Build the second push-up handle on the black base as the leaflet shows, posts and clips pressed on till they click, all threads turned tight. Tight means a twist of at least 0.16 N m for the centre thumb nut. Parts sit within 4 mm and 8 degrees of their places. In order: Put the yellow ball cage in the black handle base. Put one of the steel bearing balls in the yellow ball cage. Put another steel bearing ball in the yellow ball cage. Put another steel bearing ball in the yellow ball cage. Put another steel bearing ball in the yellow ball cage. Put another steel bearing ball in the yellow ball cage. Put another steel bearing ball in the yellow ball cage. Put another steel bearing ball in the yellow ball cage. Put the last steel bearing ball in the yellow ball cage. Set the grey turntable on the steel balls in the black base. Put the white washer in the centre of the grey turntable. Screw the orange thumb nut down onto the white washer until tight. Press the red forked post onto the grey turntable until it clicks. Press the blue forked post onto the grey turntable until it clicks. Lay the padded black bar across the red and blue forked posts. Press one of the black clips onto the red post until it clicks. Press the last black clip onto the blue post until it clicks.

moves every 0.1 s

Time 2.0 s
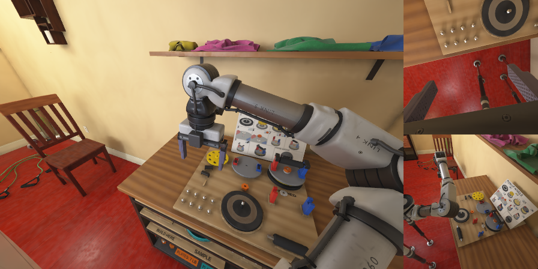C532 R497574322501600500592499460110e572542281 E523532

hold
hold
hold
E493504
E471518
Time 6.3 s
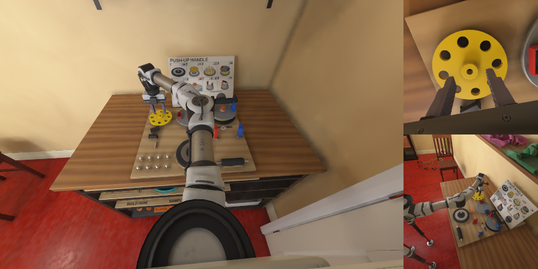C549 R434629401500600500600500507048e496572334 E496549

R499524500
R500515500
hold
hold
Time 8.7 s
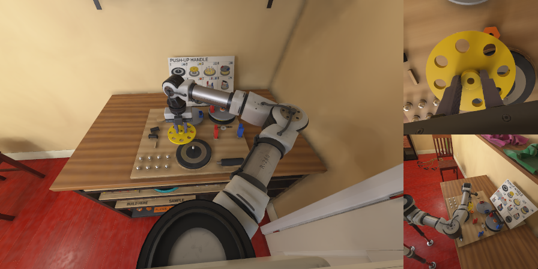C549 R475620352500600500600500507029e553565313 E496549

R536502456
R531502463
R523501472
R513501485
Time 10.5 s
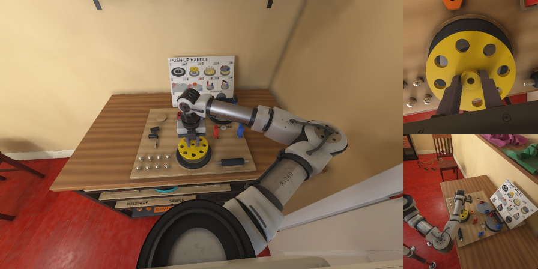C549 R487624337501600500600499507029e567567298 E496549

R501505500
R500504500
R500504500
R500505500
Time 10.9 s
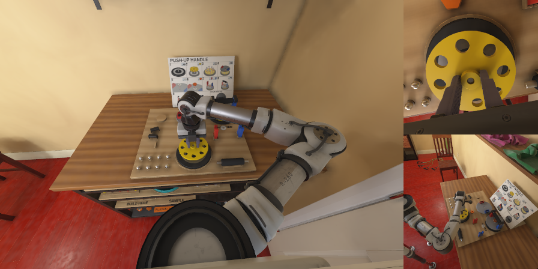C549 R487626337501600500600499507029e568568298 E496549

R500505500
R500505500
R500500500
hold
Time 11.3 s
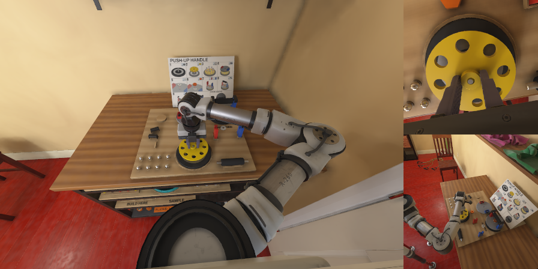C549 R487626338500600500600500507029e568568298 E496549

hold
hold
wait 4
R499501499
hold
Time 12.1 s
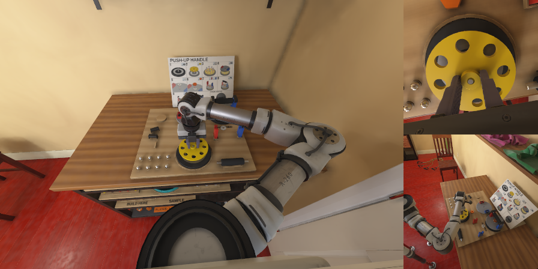C549 R487626337501600500600499507029e568568298 E496549

R500502499
R501503500
R501503501
hold
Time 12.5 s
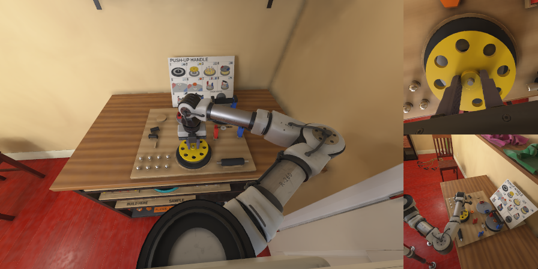C549 R487628337500600500600500507029e568569298 E496549

hold
R500500500
hold
R500502500
R500508500
R500513500
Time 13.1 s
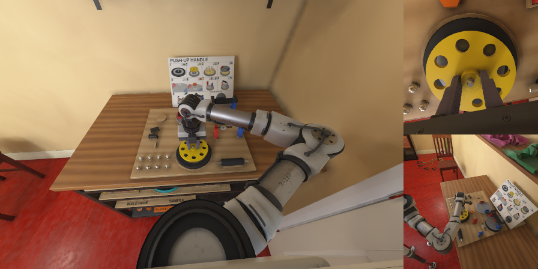C549 R487629338500600500600500507029e568569298 E496549

R500517500
R500522499499500499513
R500512500
hold
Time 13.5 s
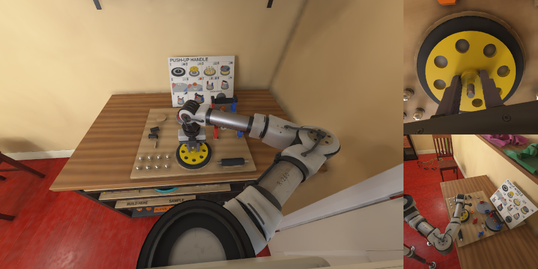C549 R487634337501600500600499507030e568572298 E496549

hold
hold
hold
R500495500
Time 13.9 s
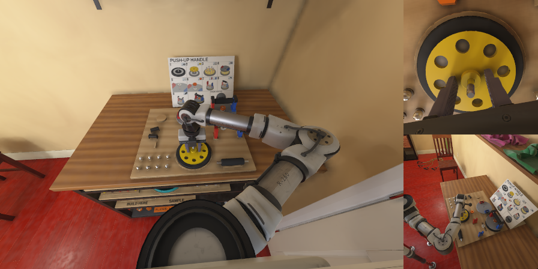C549 R487634337501600500600499507042e567572298 E496549

R500483500
R497470499500500501488
R489461498501499501500
R477467496500498500500
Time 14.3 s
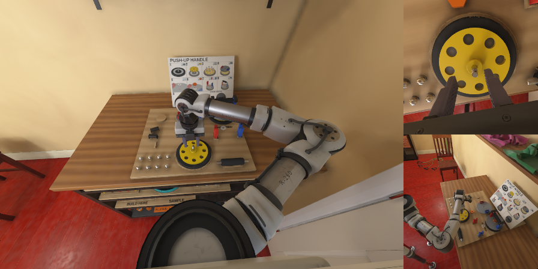C549 R484621337500600501600500508042e567566299 E496549

R462490494500497500500
R453514492500496500500
R450527491500496500500
R455529492500497500500
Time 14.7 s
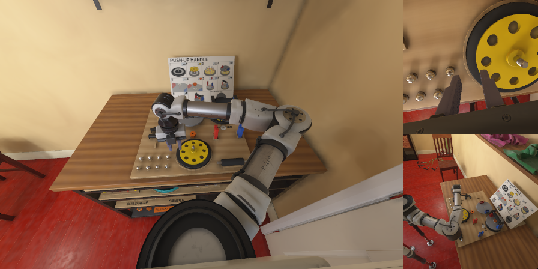C549 R465627333501600500599499513030e554565312 E496549

R464524493500497500500
R475517495
R488508497
hold
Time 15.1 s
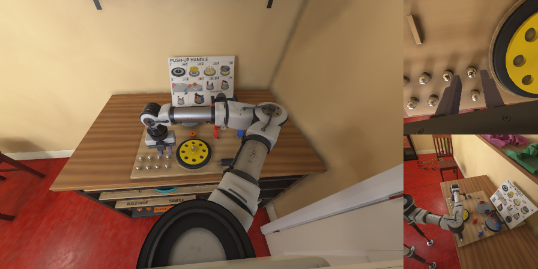C549 R456633331501600500599499515030e545568319 E496549

R500500500
hold
R500502500500500501495
R501506500
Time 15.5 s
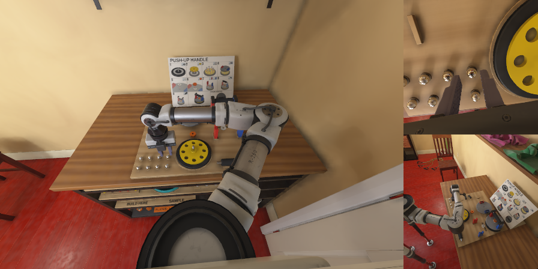C549 R456633332500600500599500515030e545569319 E496549

R502510499
R501514499
R500514500
R500509500
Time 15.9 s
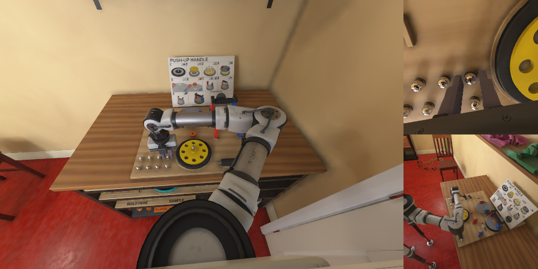C549 R456639331500600500599500515025e546571319 E496549

hold
hold
R500499500500500500475
hold
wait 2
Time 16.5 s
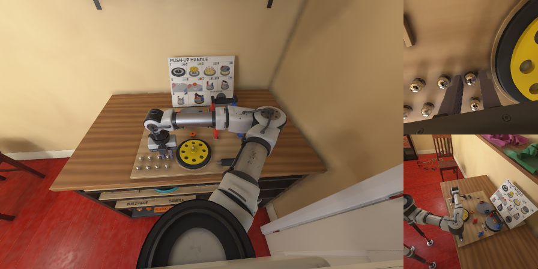C549 R456639331500600500599500515025e546572319 E496549

hold
hold
R501496500
R502484501
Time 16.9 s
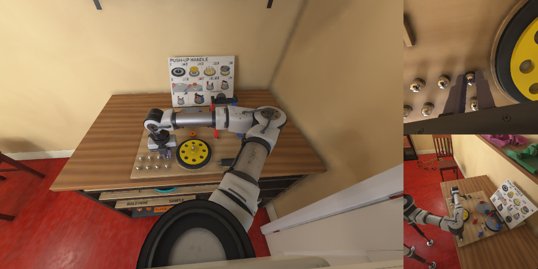C549 R457638331500600500599500515016e546571319 E496549

R511474502
R529471505
R545473507e537492469
R551475508
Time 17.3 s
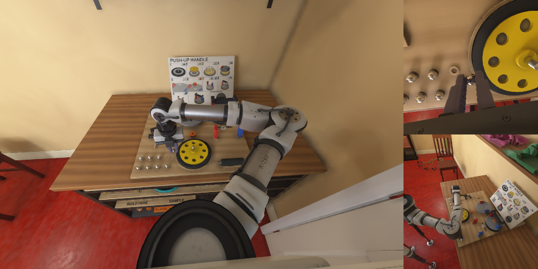C549 R467627333500600500599500515016e555566311 E496549

R552479507
R553486508
R553497508
R548515508
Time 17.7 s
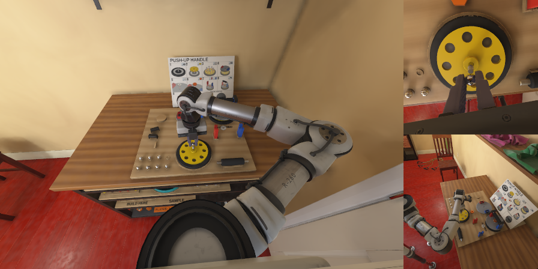C549 R490621337500600500599500515016e570566295 E496549

R538529506
R520533503
R506527501
R500515500
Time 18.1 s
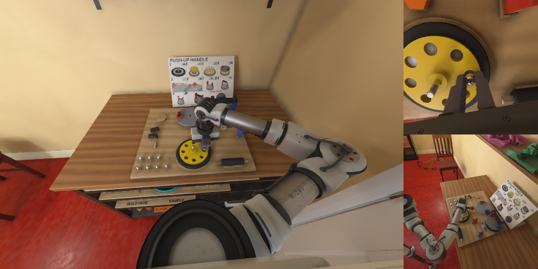C549 R500633338500600500599500515016e574572288 E496549

hold
hold
R499500500500500500510
hold
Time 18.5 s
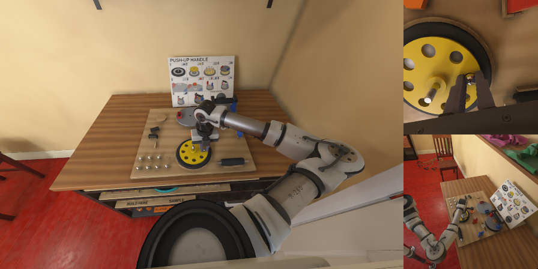C549 R499634338500600500599500515016e574573288 E496549

hold
hold
R500499500
R500490500
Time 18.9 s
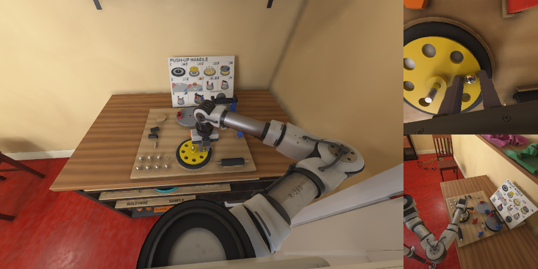C549 R499634338500600500599500515026e574573288 E496549

R499478500500500500505
R490470496
R477469490500501500500
R463480484500502500500
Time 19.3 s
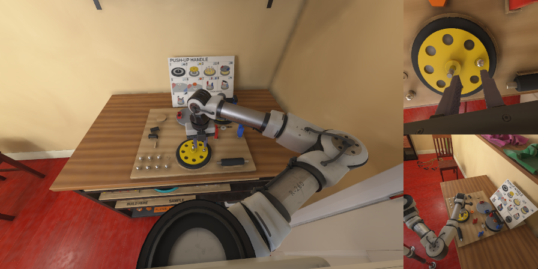C549 R493622335500600500599500514031e572567290 E496549

R454495480500503500500
R450507478500503500500
R450513478500503500500
R452518479500503500500
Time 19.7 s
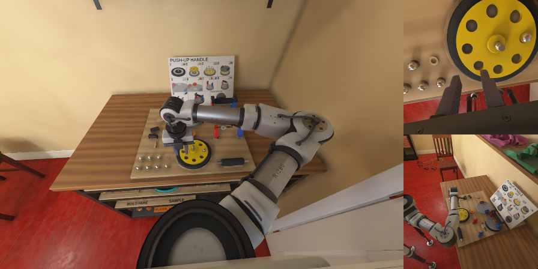C549 R472625326501600501600499510031e562564304 E496549

R454521480500503501500
R461519483
R470515486500501500500
R482508492500501500500
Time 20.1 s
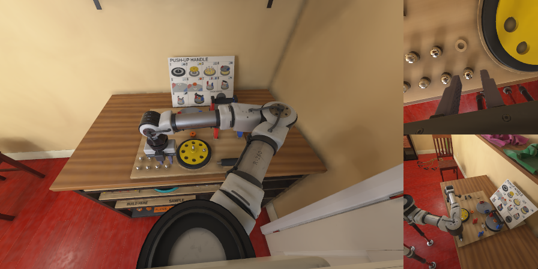C549 R458632319501600500600499507031e548566317 E496549

R493503497
hold
hold
R501511500e503509500
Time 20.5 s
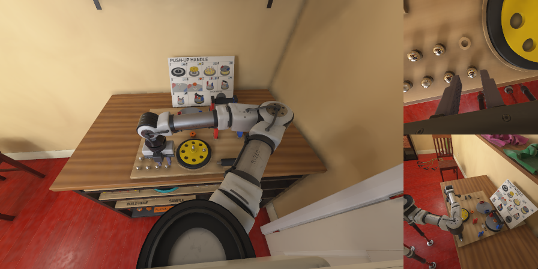C549 R457633319500600500600500507031e547566318 E496549

R502521499500500500470e501515501
R502517499
R501507499
hold
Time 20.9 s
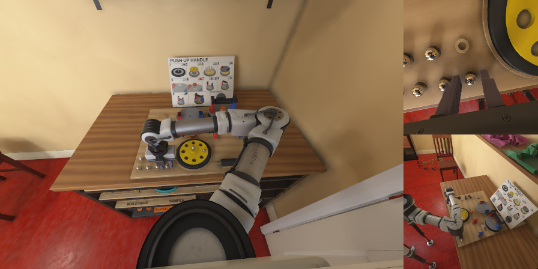C549 R457639319500600500600500507024e547571318 E496549

hold
hold
R501497500
R503486502
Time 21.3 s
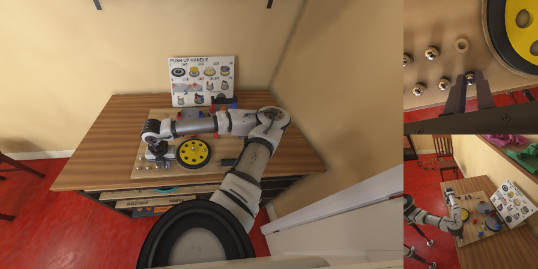C549 R458638319500600500600500507016e547571318 E496549

R507474506
R521469516
R536472526
R545474532
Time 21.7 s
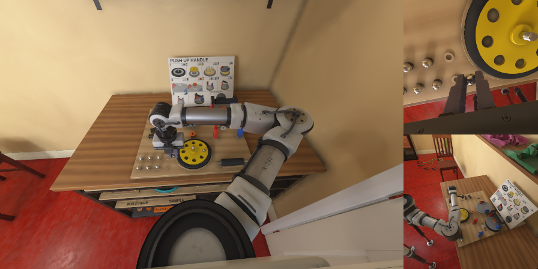C549 R468626327500600500600500507016e555565311 E496549

R546476534
R547482535500500500500
R547491534
R543510531
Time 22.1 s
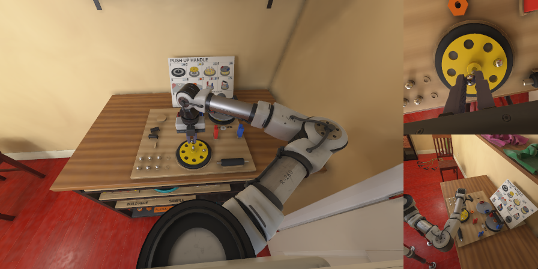C549 R488620341499600500600501507016e566564299 E496549

R535527525
R520536515
R507534506
R500521500
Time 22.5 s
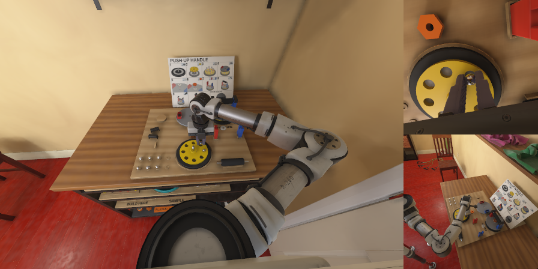C549 R495634347500600500600500507016e570571295 E496549

R499508499
hold
hold
R500499500500500500510
hold
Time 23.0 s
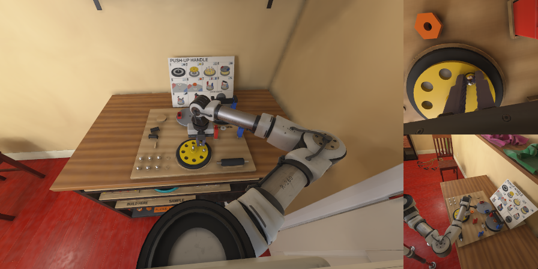C549 R495634347500600500600500507016e570572295 E496549

hold
hold
hold
hold
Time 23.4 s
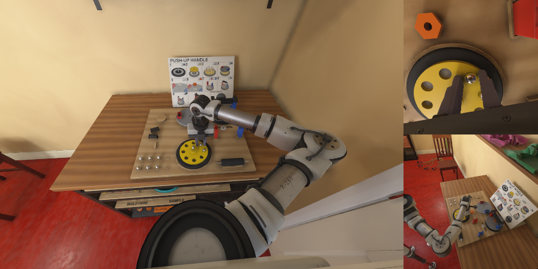C549 R495634347500600500600500507026e570572295 E496549

R500498500
R499488500
R496476499500500500505
R480473494
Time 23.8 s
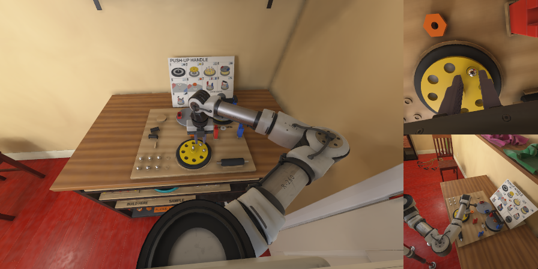C549 R494628346500600501600500506026e569570296 E496549

R462477488
R450488485
R447499483e469498533
R446509483e466504534
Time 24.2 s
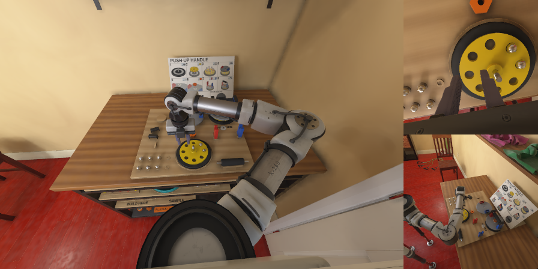C549 R473624340500600500600500507031e560565307 E496549

R447515484
R448517484
R450516484
R458513486
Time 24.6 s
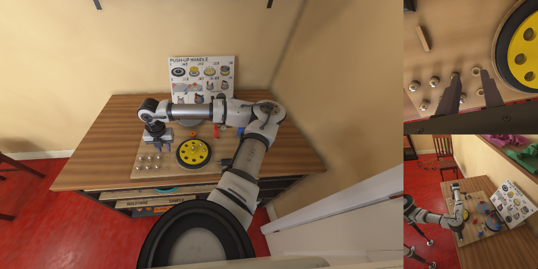C549 R452630333500600500600500507031e543567320 E496549

R468510490
R483506495
hold
R500500500
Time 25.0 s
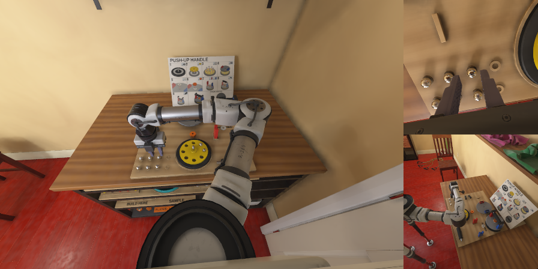C549 R446633331500600500600500507031e535568325 E496549

hold
R500502500
R501512500
R502520499500500500470
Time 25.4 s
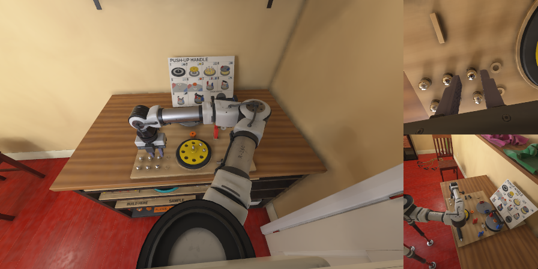C549 R446636331500600500600500507031e536569325 E496549

R502516499
hold
hold
hold
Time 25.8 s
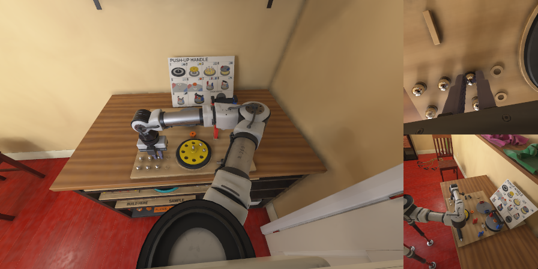C549 R446638331500600500600500507016e536571325 E496549

hold
R500498500
R502487500
R507476500
